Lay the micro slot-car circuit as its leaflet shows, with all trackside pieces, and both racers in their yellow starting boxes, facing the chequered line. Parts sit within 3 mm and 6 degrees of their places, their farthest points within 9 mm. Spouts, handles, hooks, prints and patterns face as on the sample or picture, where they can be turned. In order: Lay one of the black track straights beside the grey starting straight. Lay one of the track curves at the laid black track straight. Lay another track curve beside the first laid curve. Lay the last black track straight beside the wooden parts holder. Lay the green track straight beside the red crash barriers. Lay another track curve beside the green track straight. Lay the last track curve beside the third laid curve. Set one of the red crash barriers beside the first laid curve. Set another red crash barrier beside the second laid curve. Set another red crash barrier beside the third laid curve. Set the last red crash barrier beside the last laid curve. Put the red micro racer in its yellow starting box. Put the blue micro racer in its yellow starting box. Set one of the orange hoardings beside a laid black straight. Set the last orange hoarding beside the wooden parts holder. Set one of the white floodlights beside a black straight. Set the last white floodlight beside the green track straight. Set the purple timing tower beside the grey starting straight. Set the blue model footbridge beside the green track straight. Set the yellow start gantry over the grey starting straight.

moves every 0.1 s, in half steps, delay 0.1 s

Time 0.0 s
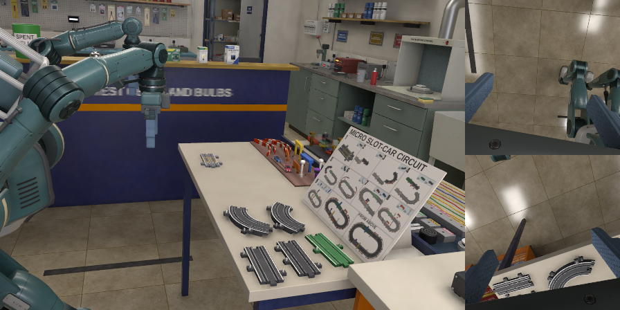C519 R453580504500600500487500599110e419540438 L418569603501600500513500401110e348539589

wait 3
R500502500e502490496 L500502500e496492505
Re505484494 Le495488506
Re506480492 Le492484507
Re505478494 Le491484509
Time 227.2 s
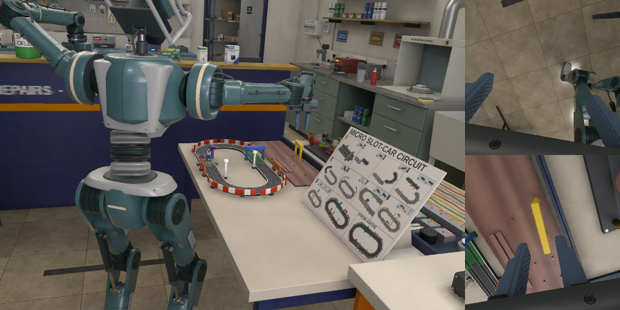C519 R582612676500600500599500512031e556561606 L341569680500600501597500475110e316511609

hold
hold
R497514499500500500493
R495530496
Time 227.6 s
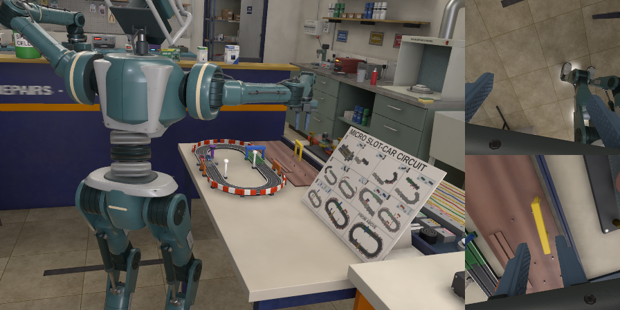C519 R582612676500600500599500512031e556562606 L341569680500600501597500475110e316510609

R496544498
R497548499
R497542499
R499528498
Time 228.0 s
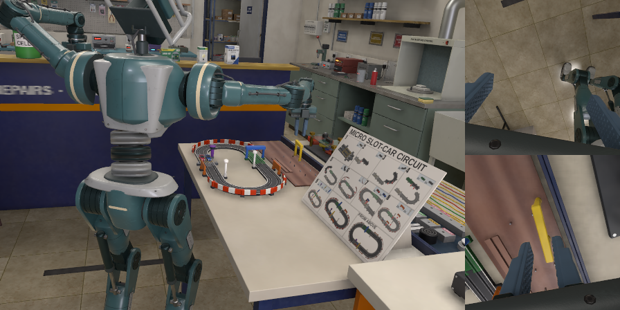C519 R581621676500600500599500512024e556565605 L341569680500600501597500475110e316511609

R500514500
hold
hold
hold
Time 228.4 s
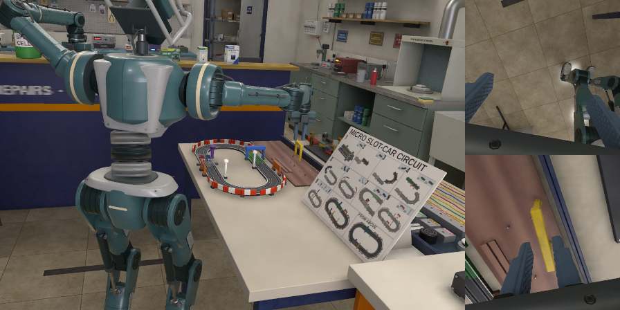C519 R581624676500600500599500512024e556566605 L341569680500600501597500475110e316511609

hold
hold
R502500499
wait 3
R501510497
R503522493
R504524495
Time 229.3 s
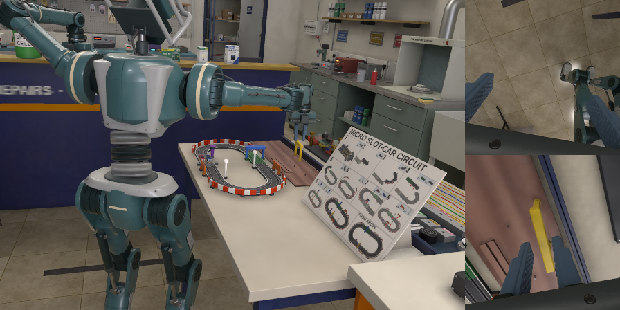C519 R582626675500600500599500512024e556567605 L341569680500600501597500475110e316511609

R502522499
R498518501
R498516501
hold
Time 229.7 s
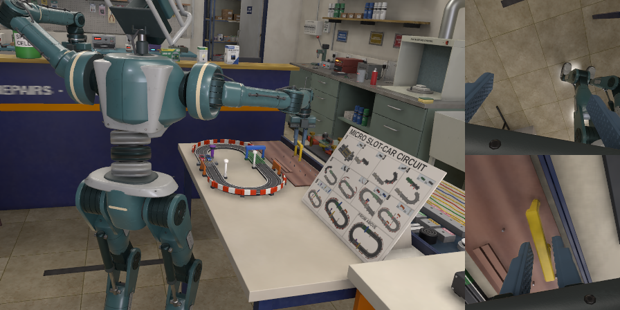C519 R582630675500600500599500512024e556568605 L341569680500600501597500475110e316511609

R500504500
hold
R502500499500498500476
hold
hold
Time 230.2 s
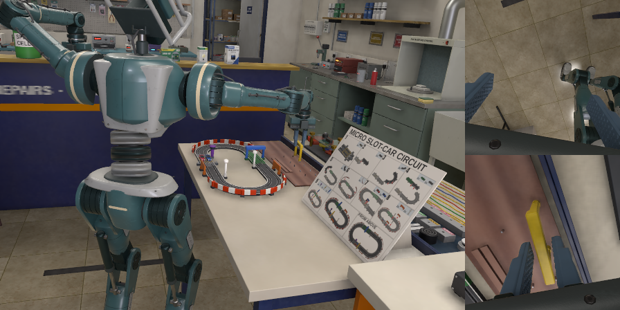C519 R582631675500600500599500513014e556569605 L341569680500600501597500475110e316511609

hold
hold
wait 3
R498478501
R497454499500498500500
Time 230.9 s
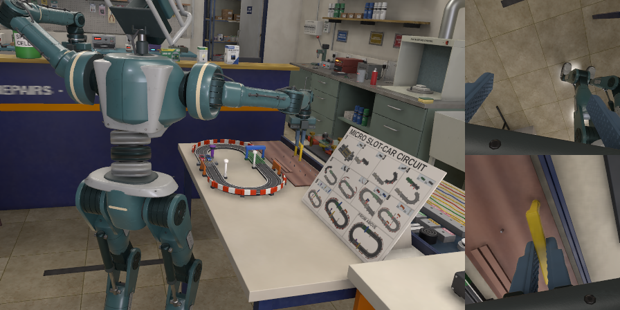C519 R582630675500600500599500513011e556568605 L341569680500600501597500475110e316511609

R485430495500486500500
R469422489500474500500
R448434481500466500500
R429458474500462500500
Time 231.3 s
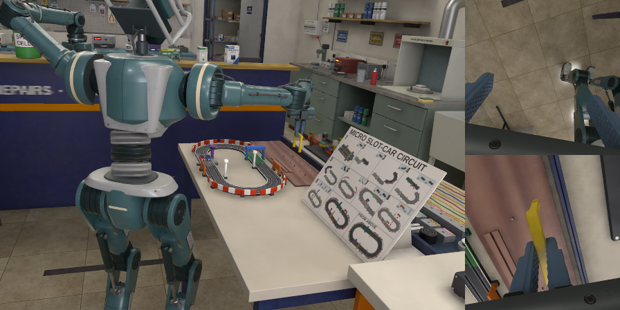C519 R577616673500600501597500525011e559563599 L341569680500600501597500475110e316510609

R419480469498460501500
R413492468498460501500
R412500466498460501500
R413502468498460501500
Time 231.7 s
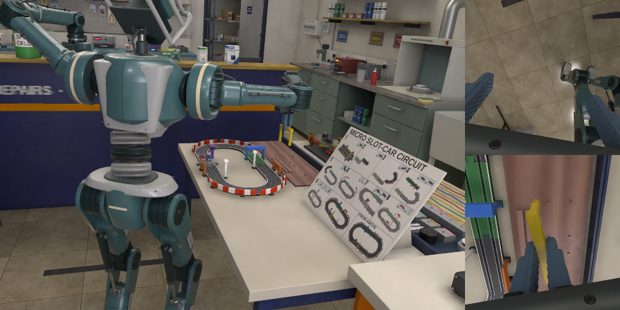C519 R560612667501600500585499552011e562562591 L341569680500600501597500475110e316510609

R413502468498460501500
R411502469499462503500
R411502469501462502500
R411500469500460500500
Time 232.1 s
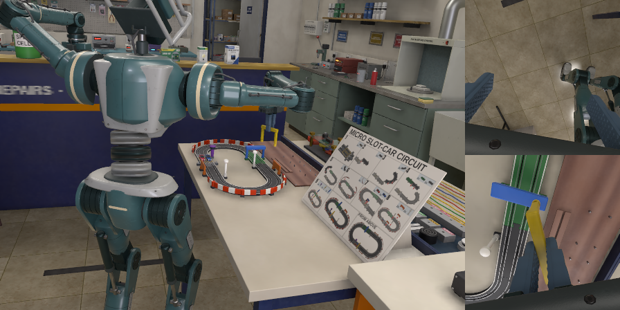C519 R542612660500600500567500574011e562563588 L341569680500600501597500475110e316510609

R413500468498460501500e501494502
R413500468498462501500
R413500468499462503500
R413500468499460503500
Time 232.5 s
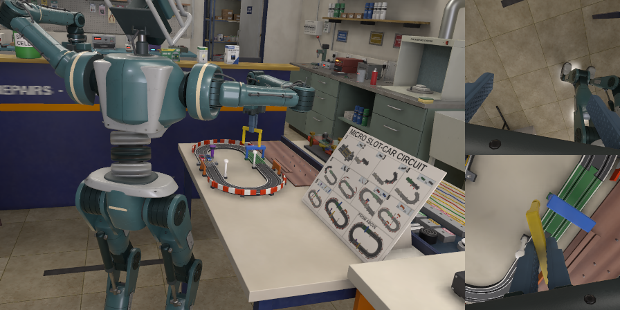C519 R523612653501600500544499590011e562562590 L341569680500600501597500475110e316511609

R413500468500460500500
R414500469500462500500
R413500468498462501500
R413502468498460501500
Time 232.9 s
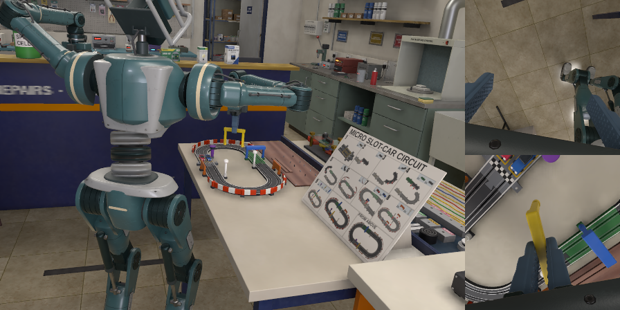C519 R505612647501600500516499599011e560563597 L341569680500600501597500475110e316511609

R414508469500460500500
R420520471501462502500
R433540474499464503500
R449554480498468501500
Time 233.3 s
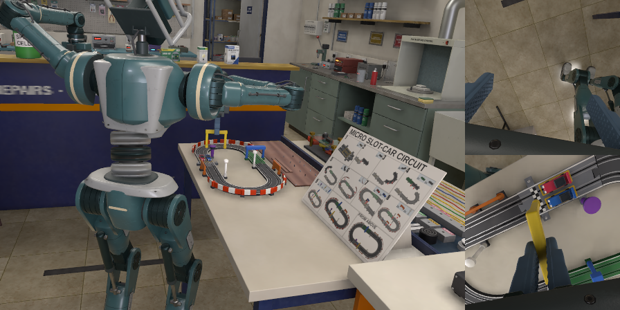C519 R488615640500600501487500599011e554567608 L341569680500600501597500475110e316511609

R470552491500480500500
R488540496500490500500
R497522499
R500508500
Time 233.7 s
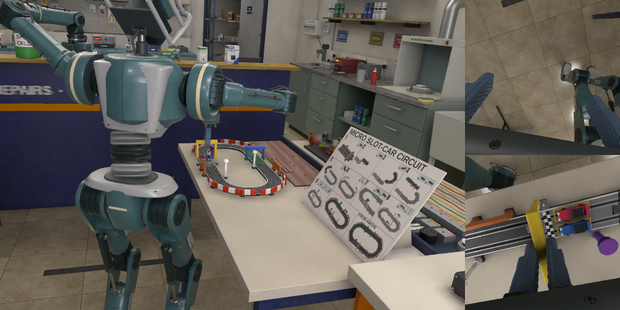C519 R482625638500600500474500597011e552572611 L341569680500600501597500475110e316511609

hold
hold
R505506508
R511510517
R511510517500498500500
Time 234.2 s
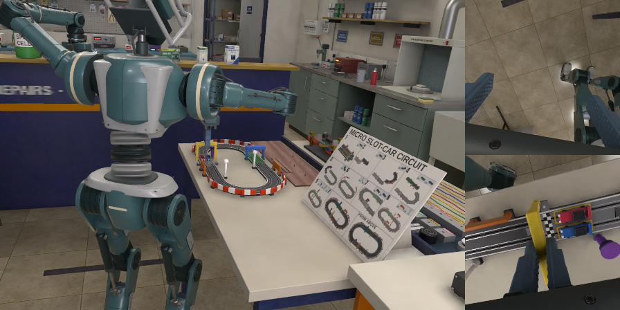C519 R483626639500600500474500597011e552572610 L341569680500600501597500475110e316511609

R506508510
R500510504
R499514503e500500500
R500516500
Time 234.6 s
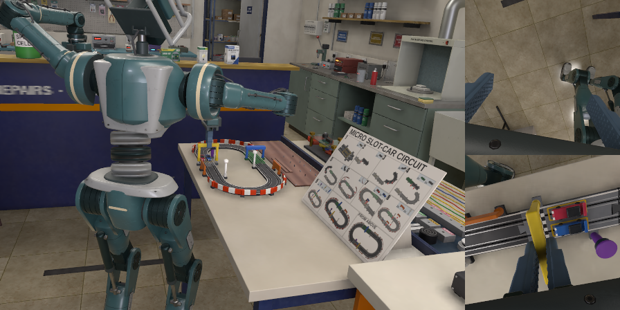C519 R484628641500600500473500596011e552573610 L341569680500600501597500475110e316511609

R500514500
R500510500
hold
hold
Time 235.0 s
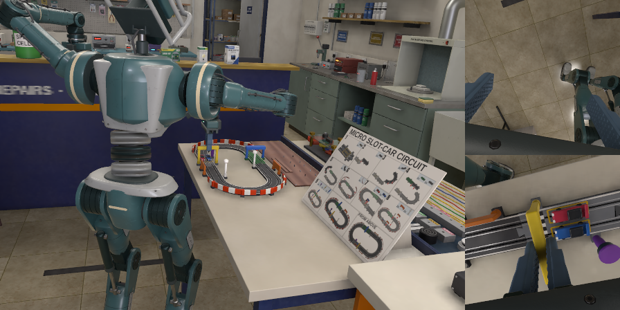C519 R484631641500600500473500596011e552573610 L341569679500600501597500475110e316510609

R500504500501500502510
hold
hold
hold
R500486500
